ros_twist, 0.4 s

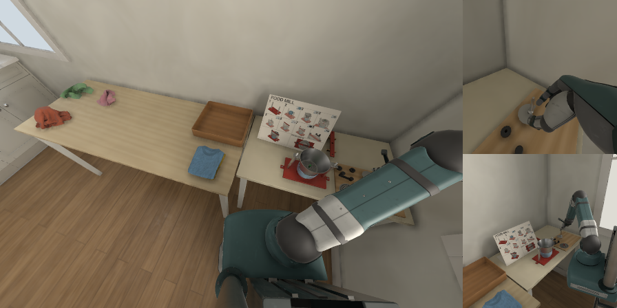R 398 -567 166, 49 -5 -87, -9 -100 0, 16, tips 15 25 124, 15 68 126, 6 44 74. Base. Head 2 56. Camera 11 175 863, 55 2 -83, 3 -100 0

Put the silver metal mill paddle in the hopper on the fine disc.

twist: {linear: {x: -0.004, y: -0.138, z: -0.081}, angular: {x: 0.01, y: -0.09, z: -0.18}}
gripper: {position: 0.016}
thumb: {thumb_x: 0.000, thumb_y: 0.000, thumb_z: 0.000}
index: {index_x: 0.000, index_y: 0.000, index_z: 0.000}
middle: {middle_x: 0.000, middle_y: 0.000, middle_z: 0.000}
cmd_vel: {linear: {x: 0.000, y: 0.000}, angular: {z: 0.000}}
head: {pan: 0.00, tilt: 0.00}
